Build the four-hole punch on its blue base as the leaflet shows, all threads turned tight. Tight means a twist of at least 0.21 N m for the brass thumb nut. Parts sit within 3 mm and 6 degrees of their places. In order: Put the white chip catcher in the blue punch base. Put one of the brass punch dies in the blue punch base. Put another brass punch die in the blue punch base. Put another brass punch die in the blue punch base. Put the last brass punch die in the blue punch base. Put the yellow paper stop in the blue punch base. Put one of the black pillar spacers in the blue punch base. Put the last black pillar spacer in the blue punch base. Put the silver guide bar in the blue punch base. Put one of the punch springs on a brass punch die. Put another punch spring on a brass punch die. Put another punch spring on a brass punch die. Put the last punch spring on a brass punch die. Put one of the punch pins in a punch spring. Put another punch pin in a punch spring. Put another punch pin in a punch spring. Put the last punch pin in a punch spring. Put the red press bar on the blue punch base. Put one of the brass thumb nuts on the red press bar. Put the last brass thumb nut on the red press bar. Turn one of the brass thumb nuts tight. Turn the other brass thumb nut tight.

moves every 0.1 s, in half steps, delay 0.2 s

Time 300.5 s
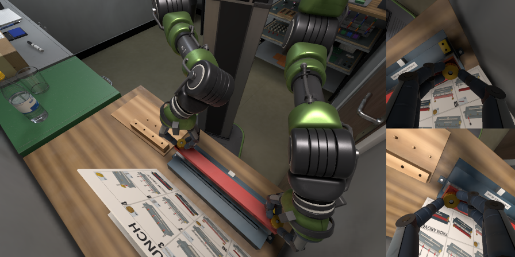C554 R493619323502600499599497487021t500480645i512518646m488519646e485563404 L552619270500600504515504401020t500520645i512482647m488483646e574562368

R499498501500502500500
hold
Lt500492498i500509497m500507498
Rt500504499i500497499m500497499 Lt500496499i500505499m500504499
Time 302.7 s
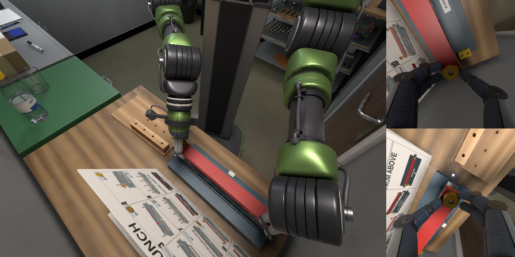C554 R494619322500600503506497600029t500476645i512522646m488523646e479567424 L552619270497600499595503532030t500524646i512477647m488478647e565551346

hold
R497498503500504500500t500504500i500496500m500496500 L501498501500504500500t500495500i500504500m500506500
R497498503500506500500 L500498500500506500500i500505500
R499498501500510500500t500504500i500496500m500496500 L499498501500510500500t500495500i500505500m500506499
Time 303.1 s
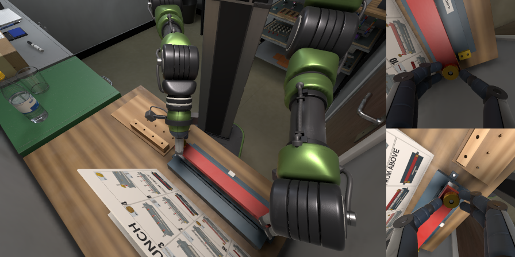C554 R494619322500600502503498600029t500476645i512522646m488523646e479567424 L552619270497600499594503535029t500524646i512477647m488478647e565550345

R500498503500516500500i500496500m500495500 L499498501500518500500t500500499i500505500m500507499
R500498503500532500500t500499500i500496500m500501500 L499498501499534501500i500505500m500501499
R500500503500554500500t500502500i500499500m500499500 L499498501499556501500t500497499i500501500m500502499
R500500503500584500500t500506498i500498499m500497499 L500498503499590501500t500492498i500502499m500503499
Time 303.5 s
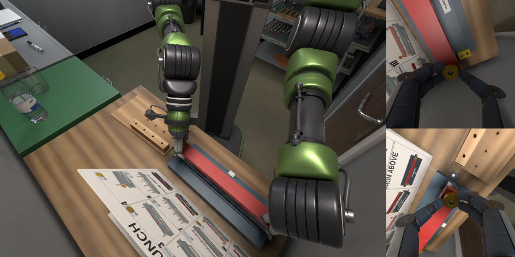C554 R493619323501600502509497600023t500479646i512518647m488520647e479567424 L552619270497600500596503529023t500522646i512482647m488483647e565551346

R500500503500612500500t500509497i500497498m500494498 L501498501499618499500t500488497i500504498m500506498
R500498503500630500500t500510497i500496498m500494498 L500498500499638499500
R500498503500638503500m500494498 L499498501499646499500t500489497i500506498m500506498
R499498501500642503500 L499498501499650499500
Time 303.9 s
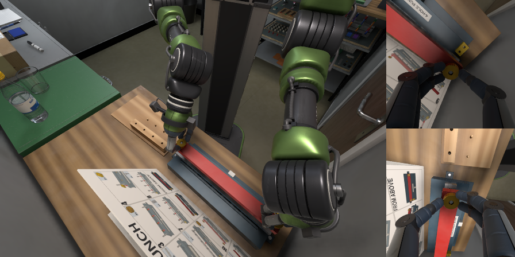C554 R493619323502600503554496584022t500479645i512517646m488519646e480566421 L552619270497600501598504479021t500521646i512482647m488483647e566555353

R500498500500640503500i500496499 L499498501497648500500
R500496500500630503500 L499498501497638500500
R500496500500612503500 L499498501496618501500
R499496501501576501500 L499496499496580501500
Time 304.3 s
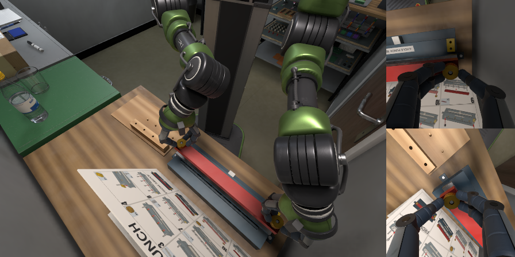C554 R493619323503600500597496522021t500480645i512518646m488519646e483565411 L552619270499600504550504414021t500521646i512482647m488483647e571561364

hold
hold
R499498499500506500500
Li500508497m500508497
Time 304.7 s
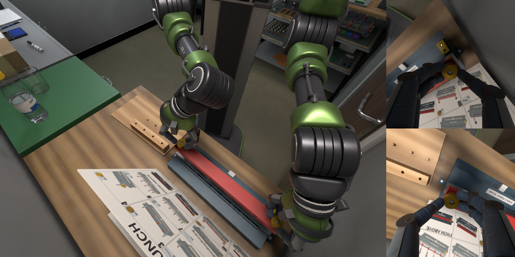C554 R493619323502600499598498481021t500481645i512518646m488520646e485563404 L552619269500600503509503400020t500520645i512481647m488483647e574563368

hold
hold
R500498500500498500500t500504499i500497499m500496499 L499498501500498500500t500496499i500504499m500504499
R500498500500492500500t500501500i500499500m500499500 L500498503500494500500t500499500i500500501m500500501
R499498499500476500500t500498500i500502500m500502500 L500498503500478500500t500502500i500498500m500498500
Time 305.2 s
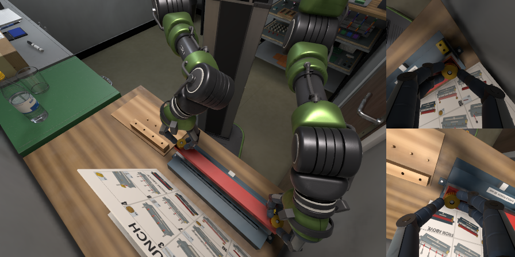C554 R493619323502600499598498480021t500481645i512518646m488520646e486562403 L552619269500600503509503400020t500520645i512481647m488482647e574563369

R499498499499458499500t500497500i500503500m500503500 L500498503500456500500t500503500i500497500m500497500
R500498500500430497500i500503500m500503500 L500498503500426500500t500504499i500496499m500497499
R501498501500408500500m500501500 L500498503500402500500t500503500i500497500
R500500503500392500500 L500498503499386499500t500501500m500497500
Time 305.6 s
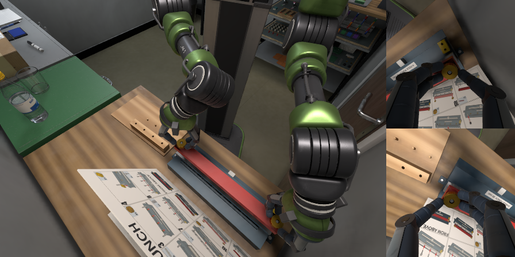C554 R493619323502600500599498490025t500479645i512521647m488521647e485563404 L552619269499600503519503402025t500521646i512479647m488480647e574562368

R500498503499384501500t500499500i500501500 L500498503500378497500m500498500
R499498501499382501500 L500498503500376497500m500499500
R499498501499382501500 L501496501499374499500
R499498501499384499500 L501496501499376499500i500501500
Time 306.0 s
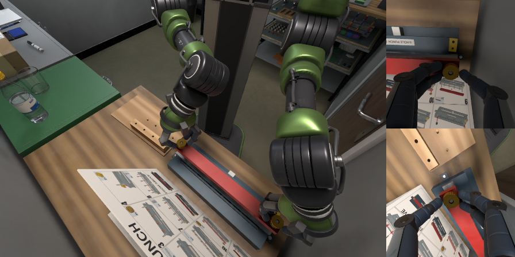C554 R493619323503600502590497544028t500477646i512522647m488523647e483565412 L552619270497600503570504429030t500524645i512477647m488477647e570560363

R499498501499386499500 L501496501500378497500
R499498501497394500500 L501496501501386499500
R500498500497408500500 L501496501501402499500
R500498500497438500500 L501496504501434499500
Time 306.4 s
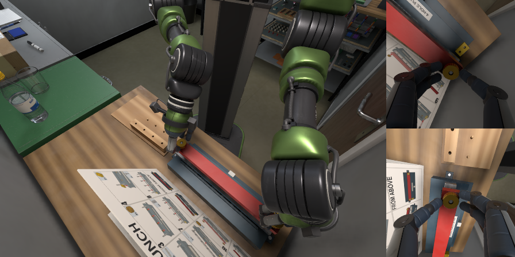C554 R493619323502600504537496593029t500476646i512523647m488523647e480566421 L552619270497600500600503499030t500524646i512477647m488477647e566555352

R500498500497466500500
L500498503500486500500
hold
hold
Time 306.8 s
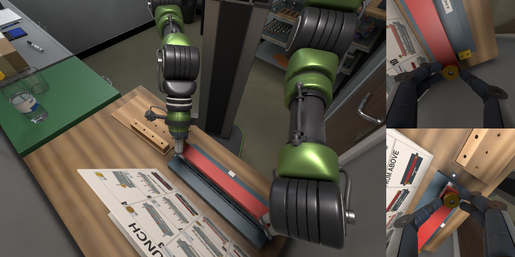C554 R493619322500600503504497600029t500476646i512523647m488523647e479567424 L552619270497600499594503534029t500524646i512477647m488477647e565551346

hold
R500500503500504500500t500505500i500495500m500495500 L501498501500504500500t500495500i500506500m500505500
R500500503500506500500 L501498501500506500500
R500500503500510500500t500505500i500495500m500495500 L501498501500510500500t500499500i500506500m500505500
R500498503500516500500t500500499i500495500m500500499 L499498501500518500500t500501500i500506500m500505500
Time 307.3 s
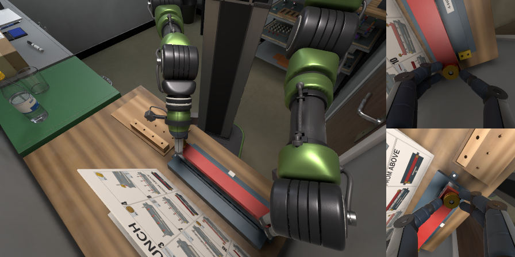C554 R493619322500600502503498600028t500477646i512522647m488522647e479567424 L552619270497600499594503535028t500523646i512478647m488478647e565550345

R500498503500532500500t500504499i500498499m500497499 L499500501500534500500t500498499i500502499m500501499
R500500503500554500500t500507497i500496498m500494498 L500500503500556500500t500493498i500504498m500502499
R500500503500584500500t500510497i500495498m500492498 L501500501500590500500t500489497i500505498m500503499
R500498503500612500500 L500498503499618501500t500488496i500507497m500505498
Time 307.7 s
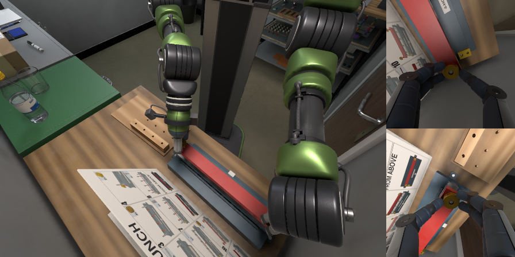C554 R493619323500600502509497600023t500479646i512518647m488521647e479567424 L552619270497600500596503529024t500523646i512482648m488482647e565551346

R500498503500630500500 L499498501497638500500t500490497i500507498
R500498503499638501500 L499498501497646500500t500490497i500508497
R500498503500642503500 L499498501499650499500
R500498503500640503500 L499498501497648500500
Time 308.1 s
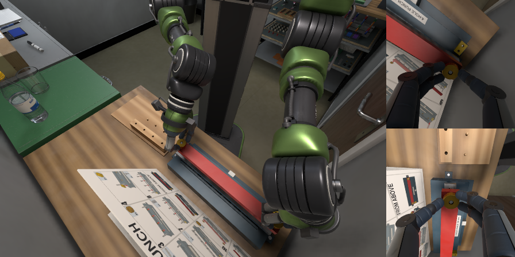C554 R493619323503600503562496579021t500480645i512517646m488519646e481566419 L552619269496600502595504469021t500521645i512482647m488483646e567557355

R499498501500630503500 L499498501497636500500
R499498501501612501500 L500498500496618501500
R499498501501576501500 L500498500496580501500
hold
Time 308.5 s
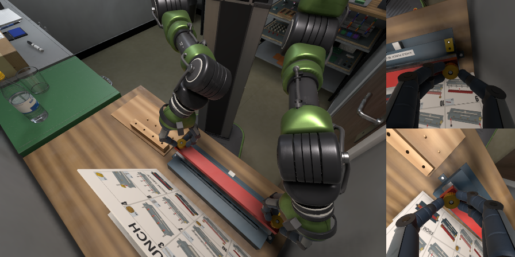C554 R493619323503600500599497513020t500480645i512517646m488519646e484564409 L552619270499600504542504409021t500521645i512482647m488483646e572561366

Lt500494498i500507498m500504499
Lt500493498i500508498
hold
Lm500505499
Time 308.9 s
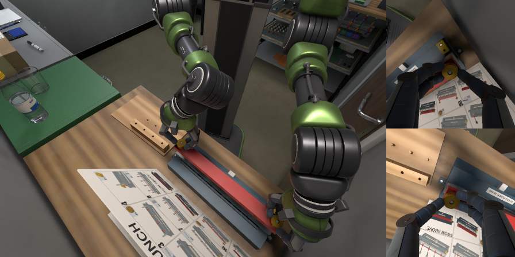C554 R493619323502600499598498481020t500481645i512518646m488519647e485562403 L552619269500600503509503400022t500520645i512481647m488482646e574563369

Rt500504499i500497499m500496499 Lt500496499i500504499m500503499
R499498501500496500500t500499500i500499500m500499500 L499498501499496499500t500501500i500501500m500501500
R500498500500486500500t500498500i500502500m500502500 L500498503499486499500t500502500i500499500m500499500
R500498500500468500500t500497500i500503500m500503500 L501498501500468500500t500503500i500497500m500497500
R499498501500444500500i500503500m500503500 L501498501500442500500
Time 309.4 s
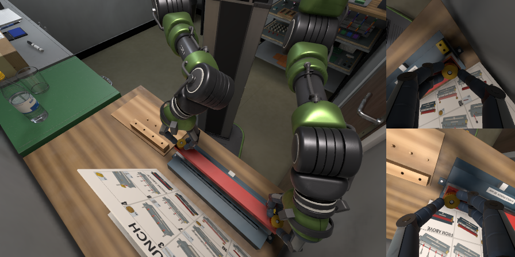C554 R493619323502600499598498480021t500480645i512518647m488520647e486562403 L552619269499600503509503400023t500521645i512480647m488481646e574563369

R499498501500418500500t500498500 L500498503500414500500
R500500503500398500500 L500498503500392500500i500498500m500499500
R500498503500388500500i500501500 L500498503499380499500m500499500
R500498503500384500500 L499496501499376499500i500499499
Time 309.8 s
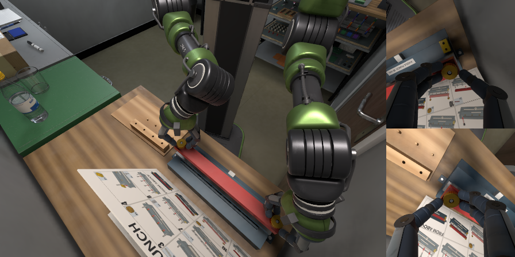C554 R493619323502600500600498500027t500478645i512521647m488522647e485563407 L552619269499600503529503404028t500523645i512478647m488479647e573562367

R499498501499384499500 L501498501500376497500m500499500
R499498501497384500500t500499500 L501498501500376497500
R500498500497382500500 L501498501500376497500
R500498500497388500500 L500496503500382497500
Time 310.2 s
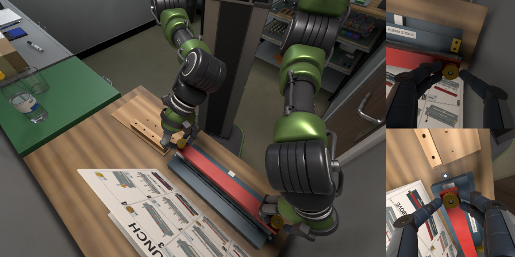C554 R494619323502600503576496565029t500477645i512522647m488523647e482566416 L552619270497600502586504449029t500524645i512477647m488478647e569558359

R500498500497400500500 L501496504501392499500
R500498500497424500500 L501496504501418499500
R499498501497454500500 L503496503500450500500
hold
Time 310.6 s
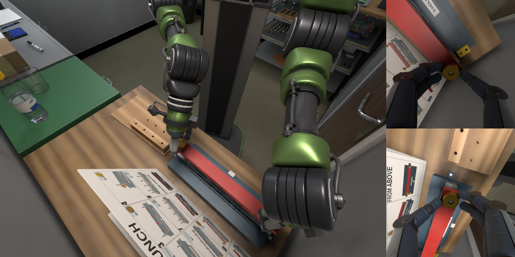C554 R494619323501600504523496597030t500476645i512522647m488523647e479566423 L552619270497600500599503514030t500524645i512477646m488477647e565553349

L501498501500492500500
hold
hold
R500500500500502500500t500504500i500495500m500495500 L499498501500502500500t500496500i500504500m500504500
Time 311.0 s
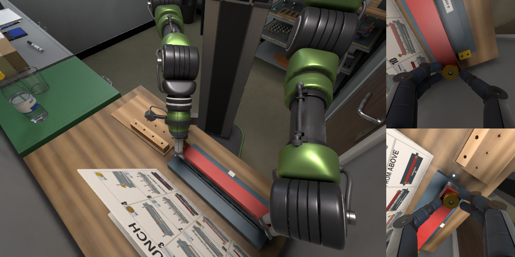C554 R493619323500600503503497600030t500476645i512522647m488523647e479567424 L552619270497600499594503535030t500524645i512477646m488477647e565551345

R501500501500504500500t500505500m500494500 L499498501500506500500t500495500m500505500
R501498501500510500500i500495500 L500498503500510500500t500495500i500504500m500505500
R500498503500516500500t500505500i500494500m500499500 L500498503500518500500t500501500i500504500m500505500
R499498501500532500500t500502499i500498499m500497499 L499498501500534500500i500504500m500502500
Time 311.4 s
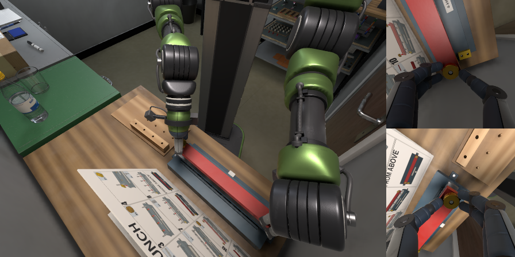C554 R493619322500600503504497600024t500478645i512520647m488520647e479567424 L552619270498600499594502534026t500522646i512479646m488480647e565550345

R499500501500552500500t500505498i500496498m500495498 L499498501500556500500t500496499i500501500
R500500503500584500500t500507497i500495497m500492497 L500500503499590501500t500491498i500502499m500502499
R500498503500612500500t500506498i500496498m500494498 L500500503499618501500t500490497i500503498m500504498
R500498503499630501500i500496499 L499498501499638501500t500493498i500503499m500503499
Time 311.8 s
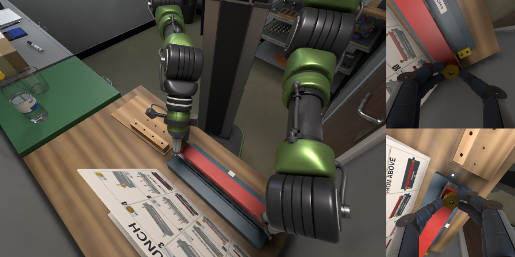C554 R493619323501600503520497598022t500479645i512518647m488519647e479567423 L552619269497600500598503518024t500523646i512481647m488482647e565552347

R499498501499638501500t500507498i500496499 L499498501499646499500t500493498m500504499
R499498501500642503500t500508498i500495499 L499496501499650499500t500493498i500504499
R499496501500640503500t500509497m500494498 L499496501497648500500t500492497i500505498m500505498
R499496501500630503500 L499496501497636500500t500491497m500506498
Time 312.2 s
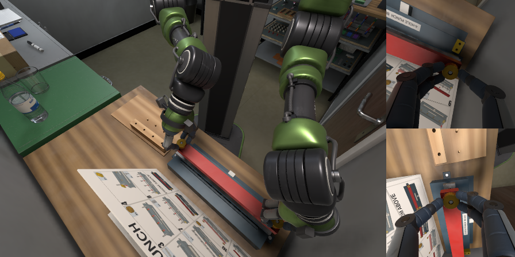C554 R493619323503600502569496573021t500479645i512517646m488518647e482566417 L552619270496600502591504459021t500520645i512481646m488483646e568558358

R499496501500612503500i500494498 L499496501496618501500
R499496501501576501500m500493498 L499496501494580500500
hold
hold
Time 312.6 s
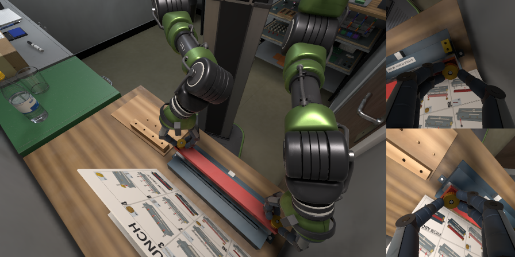C554 R493619323503600499600497498021t500480645i512518647m488519647e485563406 L552619270500600504527504404020t500520645i512482646m488483646e573562367

R499498501500506500500 L499496501499506501500
hold
hold
hold
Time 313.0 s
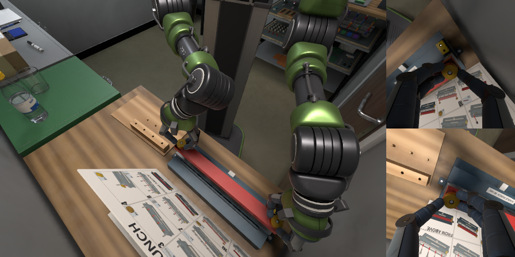C554 R493619323502600499598498480021t500480645i512518647m488519647e486562403 L552619269500600502508502400020t500520645i512481646m488483646e574563369

R499496501500498497500t500504499i500497499m500496499 L499496501500498500500t500496499i500503499m500503499
R499498501500492497500t500501500i500500501m500499500 L499496501500492500500t500501500i500501500m500501500
R500498500500476500500t500498500i500502500m500502500 L499496501500476500500t500502500i500499500m500499500
R500498500500458500500t500497500i500503500m500503500 L500498503500456500500t500503500i500497500m500497500
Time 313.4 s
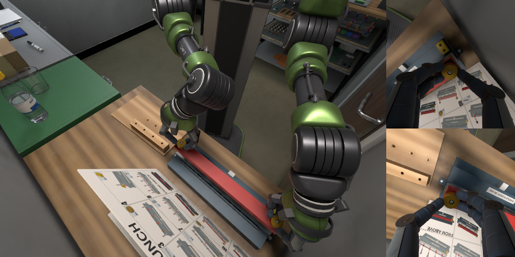C554 R493619323502600499598498480021t500480645i512518647m488519647e486562403 L552619269500600503509503400021t500520645i512481646m488482647e575563369

R500498500500430500500 L500498503500428500500
R499498501500408500500t500498500m500502500 L500500503500402500500t500502500
R500500503500392500500i500502500m500502500 L501498501500386500500m500497500
R499498501500386500500 L501498501499378499500
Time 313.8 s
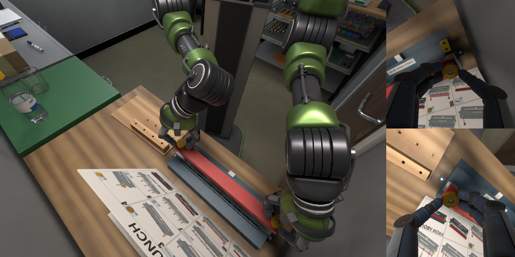C554 R493619323503600500600497507027t500477645i512521647m488522647e485563406 L552619269499600503535503406027t500523645i512478646m488480647e573562368

R500498503497384500500 L501496501499376499500
R499498501497382500500 L500496503500374497500
R500500503497382500500 L500496503500374497500
R499498501499384501500 L500496503500376497500
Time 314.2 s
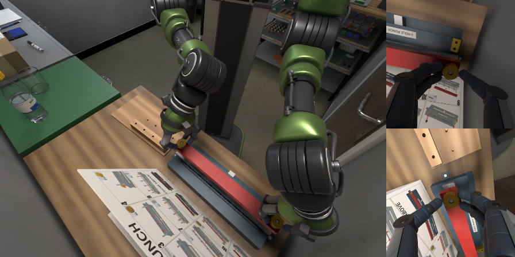C554 R494619323503600503576496565029t500477645i512523647m488523647e482565415 L552619270497600502586504449029t500524645i512478646m488477647e569559360

R500498500497394500500 L501498501500386497500
R500498500497410500500 L501498501501404499500
R500498500497438500500 L501496501501434499500
hold
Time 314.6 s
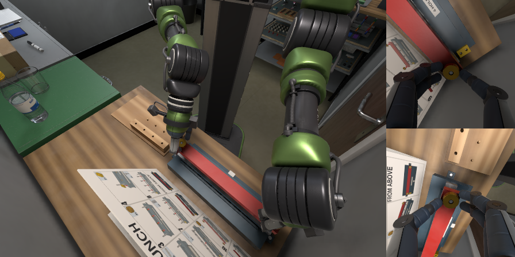C554 R494619323501600503523496597029t500477645i512523647m488523647e480566422 L552619270497600499599503514029t500524645i512478646m488477647e566553350

L501496504500486500500
L500498503
hold
hold
